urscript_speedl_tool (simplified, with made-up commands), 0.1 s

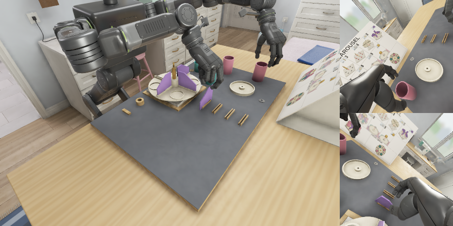R 120 349 556, -1 100 0, 76 1 -65, 26, tips 15 26 124, 24 67 125, 6 67 125, -10 41 66, -22 39 60. L 376 348 716, 0 100 0, -33 0 94, 67, tips 15 -6 124, 23 -88 125, 6 -88 125, -10 -40 66, -21 -39 60. Base. Camera 1341, -3 66 75, 100 5 0

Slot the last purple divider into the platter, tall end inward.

right: speedl(in_tool([0.000, 0.000, 0.000, 0.00, 0.00, 0.00]), a=5)
right: rq_move(187)
right: set_thumb([0.000, 0.000, 0.000])
right: set_index([0.000, 0.000, 0.000])
right: set_middle([0.000, 0.000, 0.000])
right: set_ring([0.000, 0.000, 0.000])
right: set_little([0.000, 0.000, 0.000])
left: speedl(in_tool([0.003, 0.002, -0.004, 0.00, 0.00, 0.00]), a=5)
left: rq_move(77)
left: set_thumb([0.000, 0.000, 0.000])
left: set_index([0.000, 0.000, 0.000])
left: set_middle([0.000, 0.000, 0.000])
left: set_ring([0.000, 0.000, 0.000])
left: set_little([0.000, 0.000, 0.000])
set_base([0.000, 0.000, 0.00])
